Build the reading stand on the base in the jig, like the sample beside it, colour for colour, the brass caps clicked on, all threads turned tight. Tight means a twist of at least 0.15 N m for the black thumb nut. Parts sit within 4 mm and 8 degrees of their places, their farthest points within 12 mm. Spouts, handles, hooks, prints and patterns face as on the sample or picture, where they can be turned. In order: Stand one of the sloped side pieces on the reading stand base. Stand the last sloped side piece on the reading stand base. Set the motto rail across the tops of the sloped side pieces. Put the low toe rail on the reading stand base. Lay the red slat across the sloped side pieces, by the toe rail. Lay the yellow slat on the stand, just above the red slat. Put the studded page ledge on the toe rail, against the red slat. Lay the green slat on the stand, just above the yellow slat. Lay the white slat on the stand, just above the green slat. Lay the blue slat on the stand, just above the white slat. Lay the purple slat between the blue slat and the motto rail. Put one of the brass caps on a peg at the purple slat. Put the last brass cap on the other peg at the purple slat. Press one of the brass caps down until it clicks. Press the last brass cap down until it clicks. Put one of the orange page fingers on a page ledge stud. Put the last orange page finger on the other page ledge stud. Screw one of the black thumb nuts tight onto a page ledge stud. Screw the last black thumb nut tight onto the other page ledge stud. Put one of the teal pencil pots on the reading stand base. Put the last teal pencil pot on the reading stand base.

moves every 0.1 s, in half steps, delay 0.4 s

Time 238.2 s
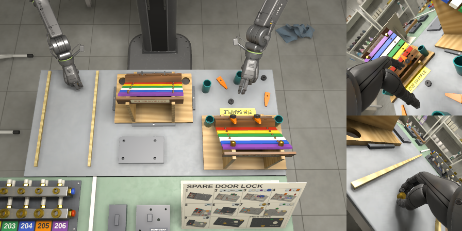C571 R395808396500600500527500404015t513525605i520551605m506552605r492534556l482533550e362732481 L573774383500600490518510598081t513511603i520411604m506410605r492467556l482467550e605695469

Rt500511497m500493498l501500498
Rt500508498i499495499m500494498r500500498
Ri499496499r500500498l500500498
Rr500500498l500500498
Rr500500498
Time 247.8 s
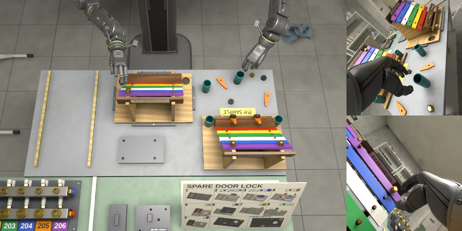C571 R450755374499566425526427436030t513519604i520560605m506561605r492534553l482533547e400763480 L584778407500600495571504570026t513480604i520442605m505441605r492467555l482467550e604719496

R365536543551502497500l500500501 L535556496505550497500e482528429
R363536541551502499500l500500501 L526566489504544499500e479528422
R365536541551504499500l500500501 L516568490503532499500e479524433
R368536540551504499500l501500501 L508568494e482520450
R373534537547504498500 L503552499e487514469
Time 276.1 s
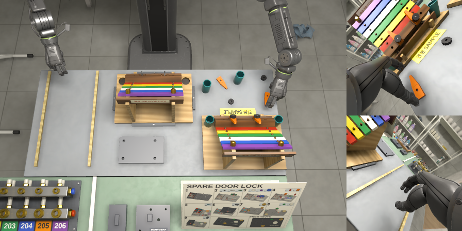C571 R388774396501600490522490403031t513518604i520561605m505561606r492534556l482533550e354717491 L609800378499600500522500598081t513508604i520414605m506414606r491466556l482467549e593730466

hold
hold
L497498503
hold
hold
L499498504
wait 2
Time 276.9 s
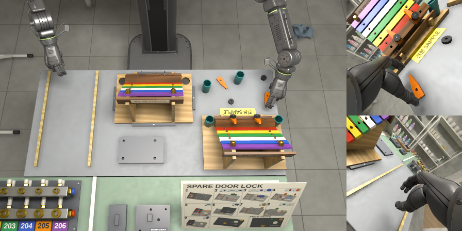C571 R388774396500599490521490403031t513518604i520561605m505561606r492534556l482533550e354717491 L609801378500600500522500598081t513508604i520414605m506414606r491466556l482467549e592730465

hold
L499504502
L499510502
L499522502
L499530504501498498500
L501534504
L501532504
L499526502
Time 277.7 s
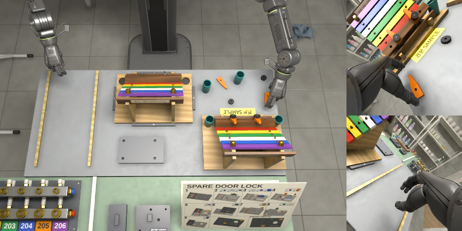C571 R388774396500599490521490403031t513518604i520561605m505561606r492534556l482533550e354717491 L609801378499600500522500598081t513508604i520414605m506414606r491466556l482467549e592731465

L499520502
hold
hold
hold
hold
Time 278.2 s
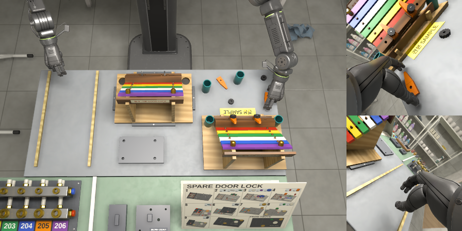C571 R388774396500599490521490403031t513518604i520561605m505561606r492534556l482533550e354717491 L609807379500600500521500598081t513508604i520414605m506414606r491466556l482467549e589733463

Lt500496500i500504500m500502499l501501501
Lt500490501i500510501m500508500
Lt500492501i500507501m500503501
Lt500494501i500502501m500503501r500500499l500500499
Lt500491500i500503500m500506500r500500497l500500498
Lt500489500i500505500m500507500
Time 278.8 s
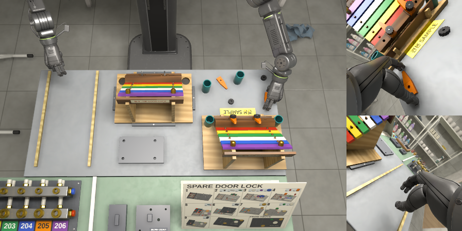C571 R388774396500599490521490403031t513518604i520561605m505561606r492534556l482533550e354717491 L609809379500600500521500598073t513503605i520419605m506416605r491466556l482467550e588734462

Ll501500498
Lt500491500i500504500m500509500r500500498l501499498
Lt500491500r500500498
Lm500510500r500500498l500500498
Lt500490500r500500498l500500498
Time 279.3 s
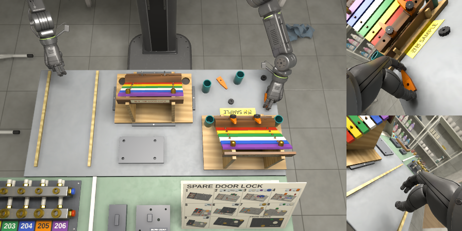C571 R387774396500599490521490403031t513518604i520561605m505561606r492534556l482533550e354717491 L609809379500600500521500598061t513495605i520425606m505418605r491466553l482467548e588734462

hold
Lr500500498l500500498
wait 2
L501498503r500499498l500499499
L501496503
L501494503
L499488502
L497478501
L493456502498500499500
L484434503494498500500
